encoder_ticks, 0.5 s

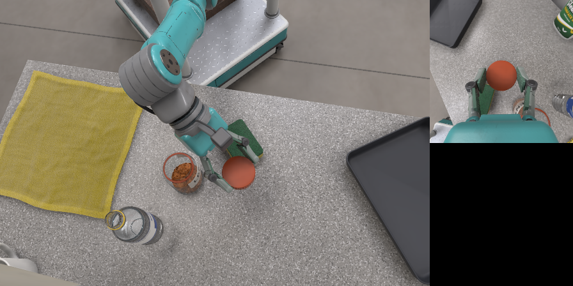R joints 42 53 73 34 -94 -41, 1003 -451 1048, 69 14 -72, 20 -98 0, 59. Camera 1139 -524 1664, -31 11 -94, 59 80 -11
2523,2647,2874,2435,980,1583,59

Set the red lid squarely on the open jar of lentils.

2605,2765,2683,2557,855,1322,50
